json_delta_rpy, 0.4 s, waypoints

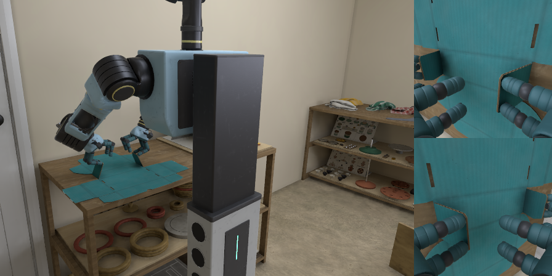R 555 -62 71, 1 50 -87, 2 87 50, 35, tips 19 -27 112, 19 25 111, -19 25 111, -19 -26 112. L 558 63 71, 0 -50 -87, 1 87 -50, 39, tips 19 28 112, 19 -27 112, -19 -27 112, -19 29 113. Base. Camera -687 622 565, 70 -65 -28, -68 -74 2

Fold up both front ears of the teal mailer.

{"right": {"position": {"x": 0.2, "y": -7.4, "z": 7.7}, "rotation": {"roll": 0.1, "pitch": 0.2, "yaw": 0.1}, "grip": 0.35, "thumb": {"thumb_x": 0.0, "thumb_y": -1.6, "thumb_z": -0.8}, "index": {"index_x": 0.0, "index_y": 3.1, "index_z": 1.1}, "middle": {"middle_x": 0.0, "middle_y": 3.1, "middle_z": 1.1}, "ring": {"ring_x": 0.0, "ring_y": -1.2, "ring_z": -0.6}}, "left": {"position": {"x": -0.5, "y": 6.2, "z": 7.8}, "rotation": {"roll": -0.1, "pitch": 0.2, "yaw": -0.1}, "thumb": {"thumb_x": 0.0, "thumb_y": 0.4, "thumb_z": -0.2}, "index": {"index_x": 0.0, "index_y": -0.7, "index_z": 0.1}, "middle": {"middle_x": 0.0, "middle_y": -0.7, "middle_z": 0.1}, "ring": {"ring_x": 0.0, "ring_y": -0.5, "ring_z": -1.0}}, "base": {"forward": -0.1, "left": 0.1, "turn_left": 0.0}}
